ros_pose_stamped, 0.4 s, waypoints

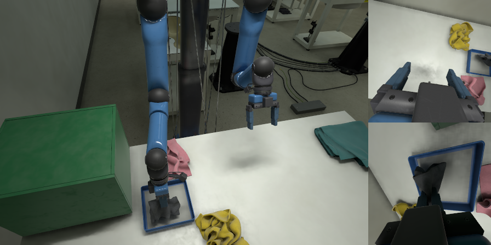R 601 -290 922, 29 0 -96, -96 0 -29, 13. L 465 145 1140, 52 -1 -85, -1 -100 0, 94. Base. Camera 930 -285 1731, -67 15 -73, 22 98 1
right_pose: {position: {x: 0.6011, y: -0.2900, z: 0.9220}, orientation: {x: -0.699, y: 0.700, z: -0.102, w: 0.105}}
right_gripper: {position: 0.0135}
left_pose: {position: {x: 0.4647, y: 0.1448, z: 1.1396}, orientation: {x: 0.963, y: -0.004, z: 0.270, w: 0.002}}
left_gripper: {position: 0.0937}
base: {forward: 0.0000, left: 0.0000, turn_left: 0.000}

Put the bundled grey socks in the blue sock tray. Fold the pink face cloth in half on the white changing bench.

right_pose: {position: {x: 0.5737, y: -0.2891, z: 0.8813}, orientation: {x: -0.688, y: 0.688, z: -0.163, w: 0.162}}
right_gripper: {position: 0.0072}
left_pose: {position: {x: 0.4641, y: 0.1448, z: 1.1398}, orientation: {x: 0.963, y: -0.004, z: 0.270, w: 0.003}}
base: {forward: 0.0000, left: -0.0001, turn_left: 0.000}
